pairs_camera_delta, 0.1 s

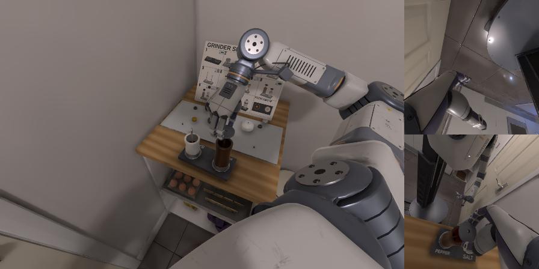R 66 -14 488, 0 69 73, -65 55 -53, 43, tips 15 16 124, 24 75 125, 7 74 125, -10 43 56, -22 42 51. L -213 680 500, 57 72 -39, 48 -68 -55, 96, tips 15 12 123, 21 -106 124, 4 -106 125, -13 -107 122, -28 -104 102. Base. Head -37 47. Camera 1412, 0 -68 -73

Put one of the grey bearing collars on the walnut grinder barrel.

R: position x=+1 y=+17 z=+17 rotation rx=+0.0 ry=+0.0 rz=+0.0 grip=-15 thumb thumb_x=+2 thumb_y=+20 thumb_z=-3 index index_x=-2 index_y=-11 index_z=-2 middle middle_x=+0 middle_y=-7 middle_z=-2 ring ring_x=+0 ring_y=-1 ring_z=+0 little little_x=+0 little_y=+0 little_z=+0 | base forward=+0 left=+0 turn_left=+0.0
